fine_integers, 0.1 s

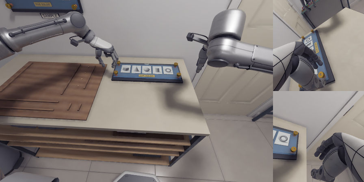R 612 -233 174, 0 0 -100, 90 -43 0, 35, tips 14 26 134, 26 76 135, 7 77 135, -11 44 71. L 653 222 121, 0 1 -100, -19 98 1, 35, tips 14 -25 134, 26 -76 136, 7 -76 135, -11 -44 71. Base. Camera 133 9 508, 66 7 -75, 11 -99 0
61176,-23292,17363,26519,16808,58,3457,1450,2566,13385,2552,7614,13537,656,7672,13492,-1109,4391,7120,65298,22224,12065,3027,-31263,-128,3455,1436,-2514,13434,2585,-7597,13589,684,-7580,13532,-1059,-4350,7112,0,0,0

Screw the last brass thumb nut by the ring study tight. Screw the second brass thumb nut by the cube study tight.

61090,-23380,17403,26558,16828,-75,3471,1470,2536,13375,2524,7577,13485,653,7706,13495,-1111,4402,7059,64104,22806,13132,5599,-30896,14,3471,1424,-2496,13434,2586,-7579,13586,680,-7619,13474,-1058,-4350,7122,-7,-3,-3
